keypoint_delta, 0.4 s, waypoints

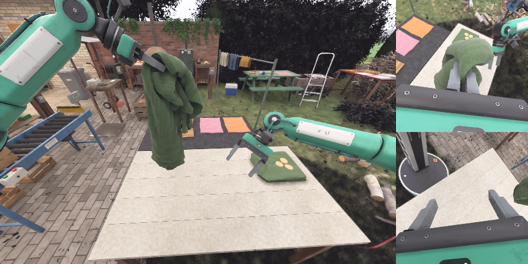R 167 418 344, -57 74 -37, -80 -41 44, 95. L -122 85 477, 75 58 32, 39 0 -92, 7. Base. Head -2 36. Camera 861, 0 59 81, 100 0 0

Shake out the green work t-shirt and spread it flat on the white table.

R495551520444461478481456510 L500500499499499505502499497 B500500500
